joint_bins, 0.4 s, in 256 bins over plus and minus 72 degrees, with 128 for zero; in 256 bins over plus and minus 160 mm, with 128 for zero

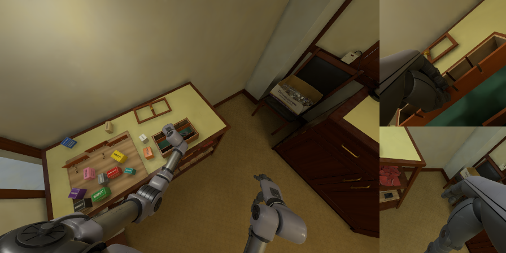R joints -18 0 137 0 -82 0, 350 -270 1103, 0 0 -100, 100 0 0, 96, tips 15 -12 123, 26 105 124, 5 106 125, -16 106 122, -40 102 103. L joints 13 -8 63 -49 -53 69, 553 277 945, 9 8 -99, -68 -72 -12, 0, tips 15 -40 123, 21 -53 125, 5 -52 125, -12 -43 56, -28 -40 51. Torso joints 688. Base. Camera 221 22 1783, 44 16 -88, 34 -94 0

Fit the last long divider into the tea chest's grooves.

128 128 128 128 128 128 255 128 128 128 128 128 128 128 128 128 128 128 128 128 128 128 128 128 126 128 129 129 0 128 128 128 128 128 128 128 128 128 128 128 128 128 128 128 128 128 128 128
